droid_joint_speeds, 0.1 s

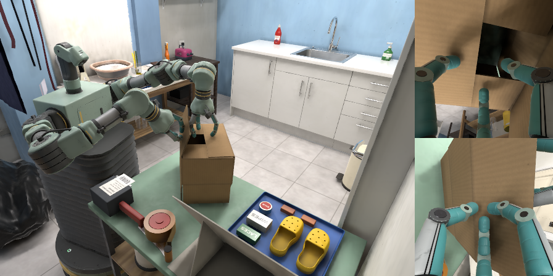R joints 105 36 -80 100 -99 76 -137, 544 -39 1040, 31 60 -74, 94 -7 34, 16, tips 0 -18 147, 14 6 145, -12 7 145. L joints 117 1 -112 39 -99 125 -122, 600 51 1019, -5 -1 -100, -40 -92 3, 65, tips 0 37 147, 40 -24 148, -31 -18 146. Torso joints 218. Base. Camera 957 -844 1544, -30 81 -50, 94 35 1

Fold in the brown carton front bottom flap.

[-0.07, 0.02, -0.02, 0.06, -0.05, -0.07, 0.05, 0.83, 0.000, 0.000, 0.000, 0.000, 0.000, 0.000, -0.010, 0.004, 0.005, 0.00, 0.00, 0.00, 0.00, 0.00, 0.00, 0.00, 0.66, 0.000, 0.000, 0.000, -0.010, 0.010, 0.001, 0.000, 0.000, 0.000, 0.000, 0.000, 0.000, 0.00]
